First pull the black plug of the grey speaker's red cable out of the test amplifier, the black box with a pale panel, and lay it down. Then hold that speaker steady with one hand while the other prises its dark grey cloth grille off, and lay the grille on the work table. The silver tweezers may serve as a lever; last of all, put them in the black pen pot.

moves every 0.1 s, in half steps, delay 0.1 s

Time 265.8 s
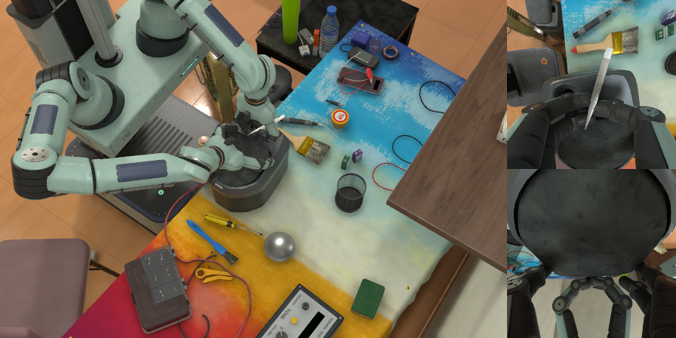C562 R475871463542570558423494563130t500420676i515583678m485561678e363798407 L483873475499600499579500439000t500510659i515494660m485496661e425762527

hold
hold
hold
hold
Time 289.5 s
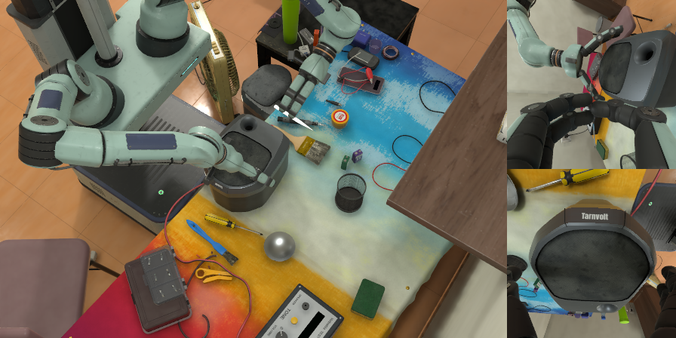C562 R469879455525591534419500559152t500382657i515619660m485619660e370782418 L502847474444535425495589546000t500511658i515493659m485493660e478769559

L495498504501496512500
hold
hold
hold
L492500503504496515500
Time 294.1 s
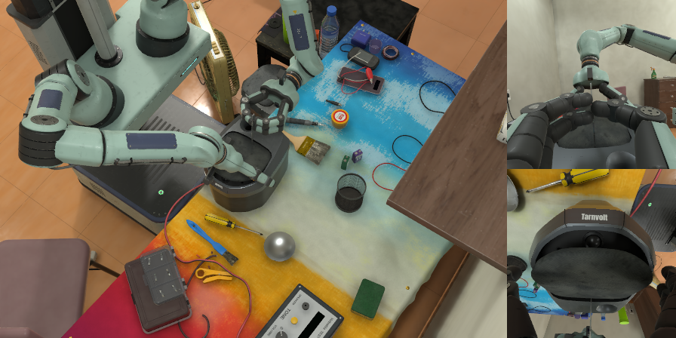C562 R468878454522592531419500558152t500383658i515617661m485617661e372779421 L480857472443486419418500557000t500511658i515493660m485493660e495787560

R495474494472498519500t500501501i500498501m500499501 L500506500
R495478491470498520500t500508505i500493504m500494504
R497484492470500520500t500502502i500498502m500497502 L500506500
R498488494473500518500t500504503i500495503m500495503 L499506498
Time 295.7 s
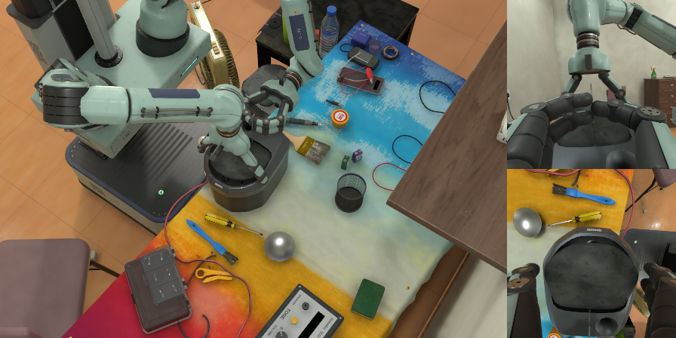C562 R466872451500600500418500557152t500404674i515595675m485595675e385771434 L480858472443486419418501557000t500511658i515493660m485493660e495788559

Ri500490502m500490502
Rt500498499m500499501
Rt500490496i500494500m500500501
Rt500498500i500495502m500491503
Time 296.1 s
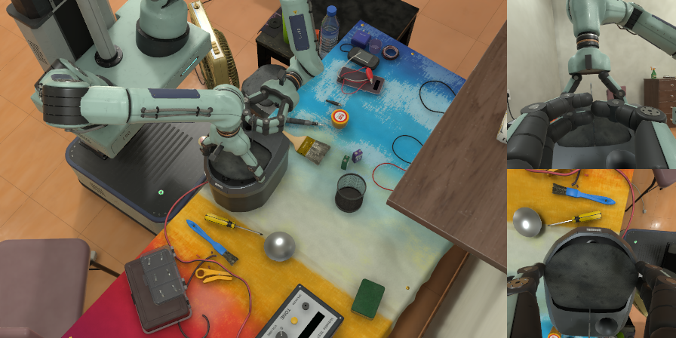C562 R466872451499600500418500557152t500409675i515585678m485589677e385771434 L480858472443486419418501557000t500511658i515493660m485493660e495788560

Rt500509504i500489504m500484504
Rt500519507i500485504m500479504
hold
Rt500520506i500483501m500477503
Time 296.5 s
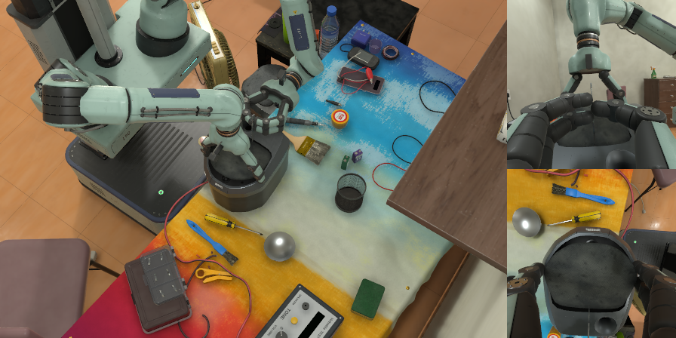C562 R466872451499600500418500557150t500410676i515579680m485585678e385771434 L480858472443486419418501557000t500511658i515493660m485493660e495788560

Ri500483502m500478503
R502500499500500500500t500519507i500482502 L502500499500500500500
Rt500518506i500481503m500482503
Rt500518505i500480502m500483502 L500502500
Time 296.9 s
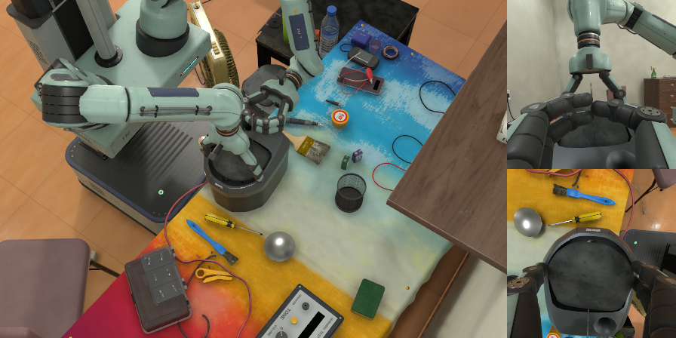C562 R466871451499600499417500556138t500415679i515574680m485576679e385771435 L480857472443486419418501557000t500511658i515493660m485493660e495787560

Ri500487501m500484502
hold
Rt500518504i500493500m500484501
Rt500517503 L497504500
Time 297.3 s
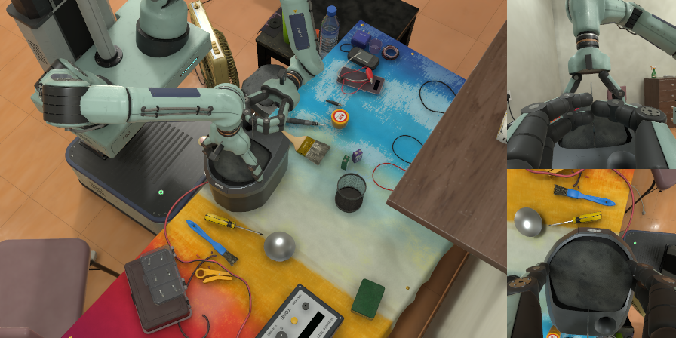C562 R466871451499600500417499556133t500415679i515567680m485574679e385771434 L481857472443486419418501557000t500511658i515493660m485493660e495787560

Rt500513502i500496500m500489501 L498500501t500477482i500520487m500520487
R500502503500502497500t500507501i500499500m500492500 L498496501
R498502501503502498500t500501500i500501500m500496500 L497490500
R500502500506502495500t500498499i500503500m500499500 L497486500
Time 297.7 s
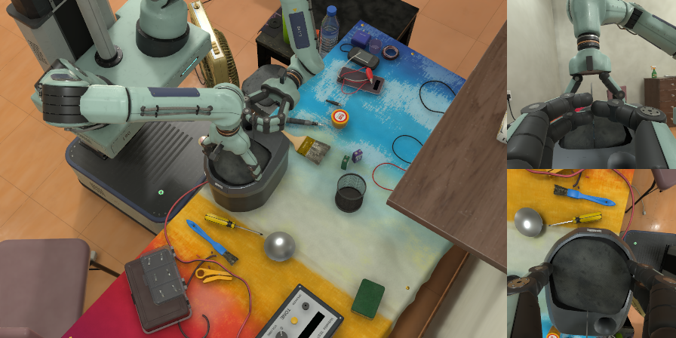C562 R466871451500600499417500556125t500421680i515566679m485570679e384770435 L481856472444486419418501557000t500511658i515493660m485493660e494786561

R500500500508502494500t500502498i500499499m500495499 L497486500
R499500498508502494500t500501498i500499499m500497499 L500486500
R499500498508502494500t500498498i500501499m500498499 L500486500
R500500497506500495500 L500490500
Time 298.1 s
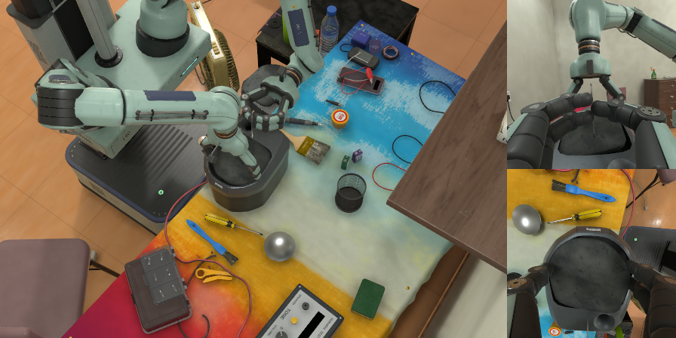C562 R465871451503600504418500557124t500422678i515566678m485570678e381771433 L480853472443486419418501557000t500511658i515493660m485493660e493784562

hold
hold
Rm500496501 L500500500
hold
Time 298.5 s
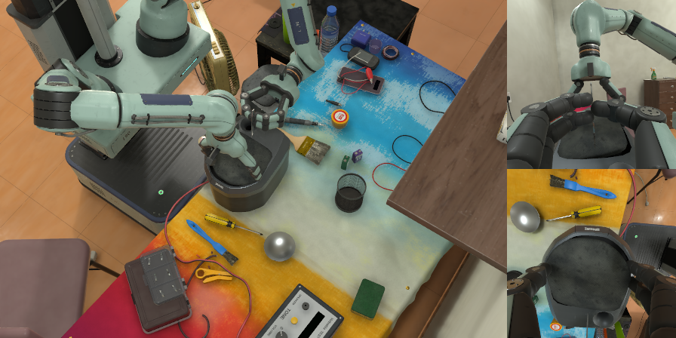C562 R465871451504600507417500556130t500418677i515568678m485573677e380771432 L480852472443486419418501557000t500511658i515493660m485493660e493784562

hold
hold
hold
R503500498
hold
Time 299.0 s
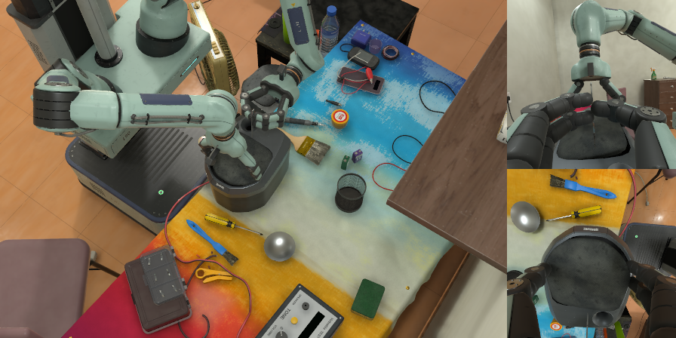C562 R465871451504600507417500556131t500418677i515568678m485574677e380771432 L480852472443486419418501557000t500511658i515493660m485493660e493784562

hold
hold
hold
hold
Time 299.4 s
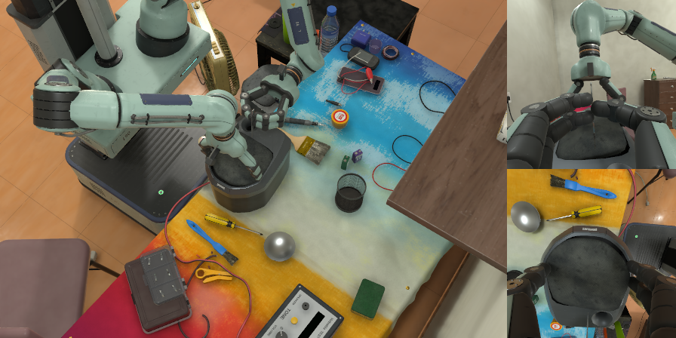C562 R465871451505600507417500556132t500417677i515569678m485575677e380771432 L480852472443486419418501557000t500511658i515493660m485493660e493784562

hold
hold
R502500499 L502502506495500504500
L504504512490500507500
L506506521486500511500
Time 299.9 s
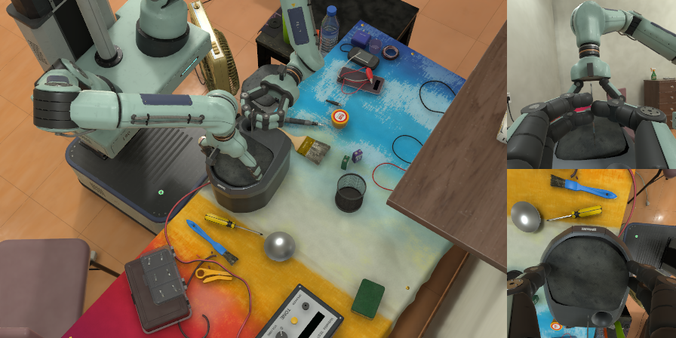C562 R465871451505600507417500556132t500417677i515569678m485574677e380771432 L481852473444484419418501557000t500511658i515493660m485493660e495786563

L508508527480500513500
L508510530475500517500
L509512531473500518500
L507516525475500517500
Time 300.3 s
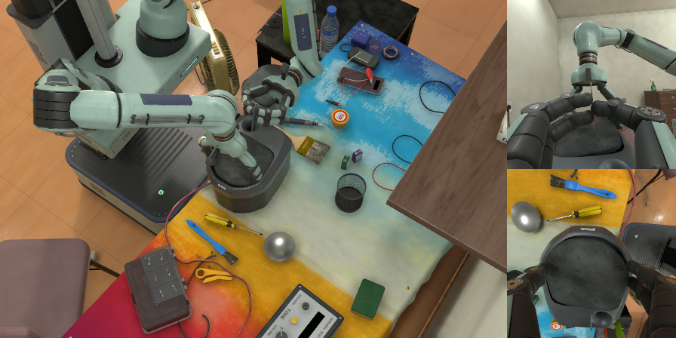C562 R466871451504600507417500556132t500417677i515569678m485574677e380771432 L482853478446466423418501557000t500511658i515493660m485493660e504798567

L502518519480500513500e531568504
L500518510486500511500
L500514507490500507500
hold
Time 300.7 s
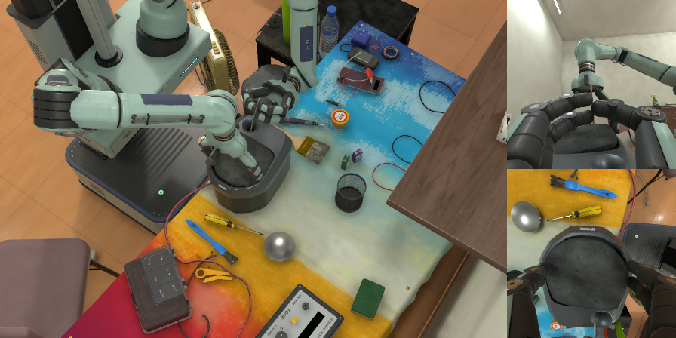C562 R466871451505600507417500556132t500417677i515569678m485574677e380771432 L483857482450451428418501557000t500511658i515493660m485493660e509810568

L500502500498500501500
hold
L500500500
hold
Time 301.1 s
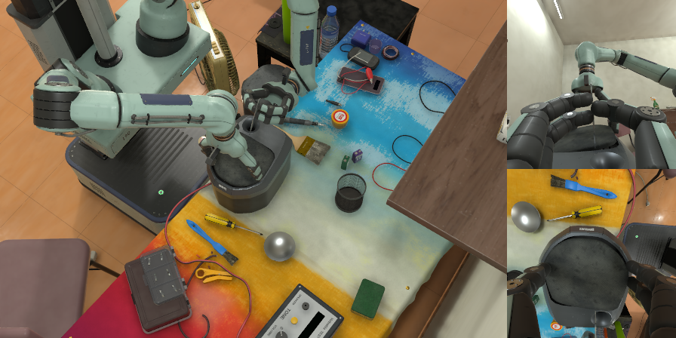C562 R466871451505600507417500556132t500417677i515569678m485573677e380771432 L483857483451450429418501557000t500511658i515493660m485493660e509811568

L499502498
L498506494
L495508491501500502500
L494506492
L495504494
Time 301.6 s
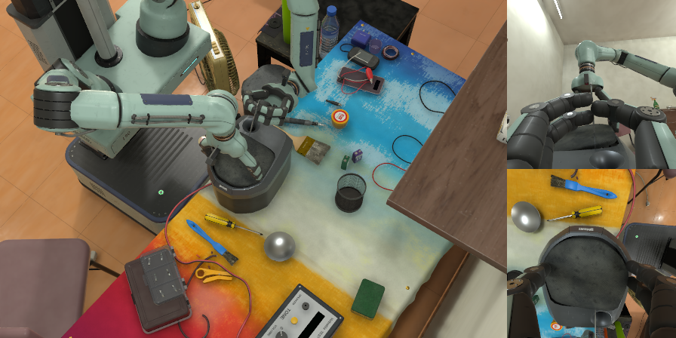C562 R466871451505600507417500556132t500417677i515569678m485573677e380771432 L482858481451450429418500557000t500511658i515493660m485493660e509812567

L495506494
L494508492
L494508492
L494508492
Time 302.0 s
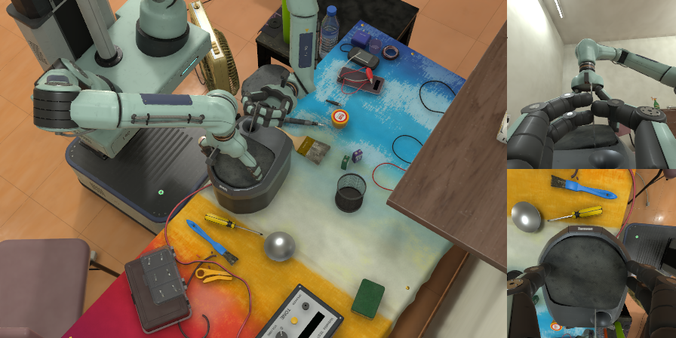C562 R466871451505600506417500556131t500417677i515569678m485572677e380771432 L482858481451450428418500557000t500511658i515493660m485493660e509812566

hold
hold
hold
hold
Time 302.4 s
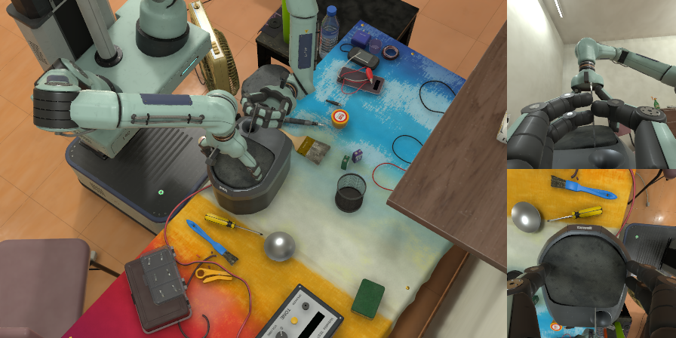C562 R465871451505600506417500556131t500417677i515569678m485572678e380771432 L481859480451450428418500557000t500511658i515493660m485493660e509812566

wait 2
L500502500
L501498502
hold
L500498497
L499498496
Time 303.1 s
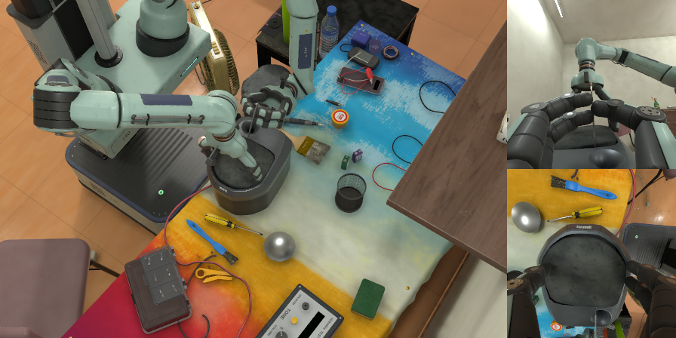C562 R466871451504600507417500556131t500417677i515569678m485571678e380771432 L481858480451450428418500557000t500511658i515493660m485493660e509812566

L498500494
L499500496
hold
hold
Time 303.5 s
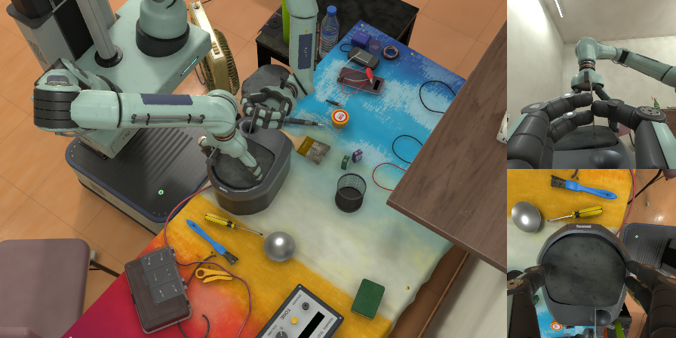C562 R466871451504600507417500556130t500417677i515569678m485571678e380771432 L481858480451451428418500557000t500511658i515493660m485493660e509812566

L500498500
hold
L499498498
L498498497
hold
L498500497
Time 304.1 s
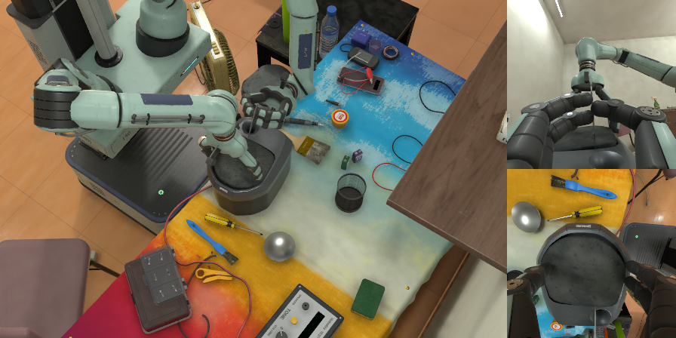C562 R466871451505600507417500556130t500417677i515569678m485570678e380771432 L481858479451451428418500557000t500511658i515493660m485493660e509812566

L498500497
hold
Li500520485m500520486
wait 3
L500502500
L500504500
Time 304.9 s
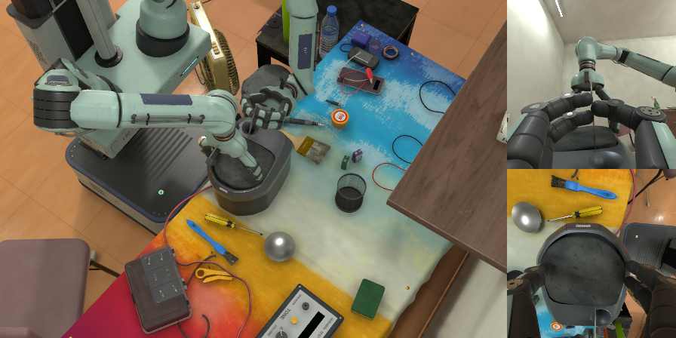C562 R466871451505600506417500556130t500417677i515569678m485570678e380771432 L481858479451451428418500557000t500511658i515493660m485493660e509812565

L499506498
hold
R500500500 L500500500
hold
hold
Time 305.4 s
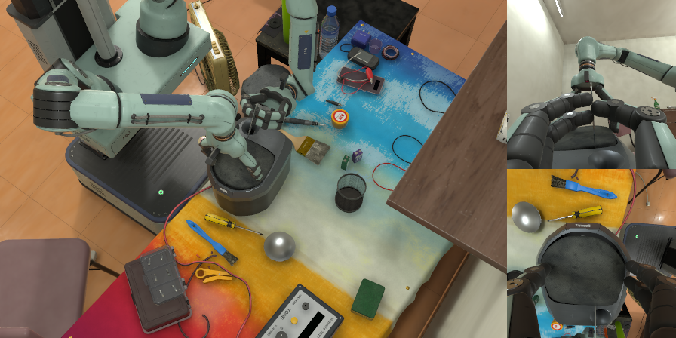C562 R466871451505600506417500556130t500417677i515569678m485570678e380770432 L481858479451450428418500557000t500511658i515493660m485493660e509812566

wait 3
L498496494508498494500
L494492489517498487500
L491490485525500483500
L489490483527500482500
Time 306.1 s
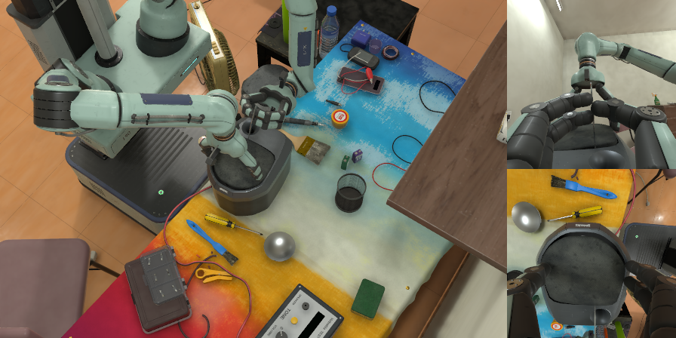C562 R466871451505600506417500556130t500417677i515569678m485570678e380771432 L480858478449459424417500556000t500511658i515493660m485493660e505802564

L489492483525500483500
L489494486522500483500
L494496492514500489500
L498498497
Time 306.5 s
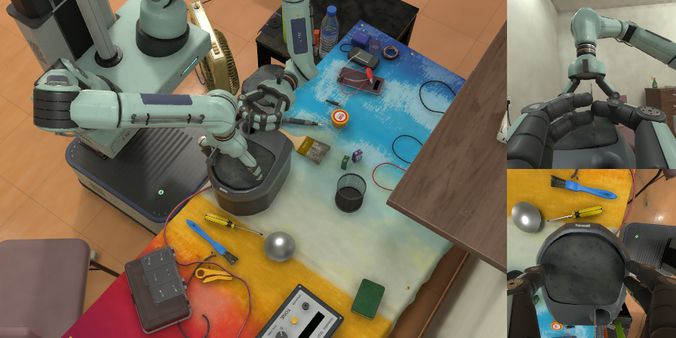C562 R466871451505600506417500556130t500417677i515569678m485569678e380771432 L478857474445479419417500556000t500511658i515493660m485493660e497789562

Rt500503500i500496500m500496500
Rt500504500
hold
hold
L499502498502500499500
